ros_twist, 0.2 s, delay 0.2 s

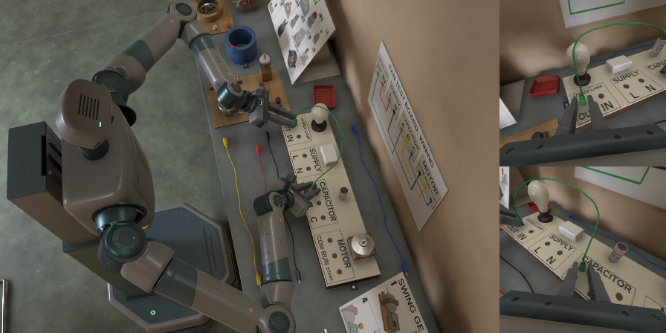R 623 -52 62, 63 38 -68, 51 -86 0, 24. L 617 219 64, 76 -19 -63, -25 -97 0, 24. Base. Camera 405 -684 1555, 2 45 -89, 98 -20 -8

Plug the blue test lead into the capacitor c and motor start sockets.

right_twist: {linear: {x: -0.029, y: -0.053, z: 0.096}, angular: {x: -0.12, y: 0.01, z: 0.11}}
right_gripper: {position: 0.025}
left_twist: {linear: {x: -0.029, y: 0.007, z: 0.104}, angular: {x: 0.15, y: 0.07, z: -0.09}}
left_gripper: {position: 0.024}
cmd_vel: {linear: {x: 0.000, y: 0.000}, angular: {z: 0.00}}
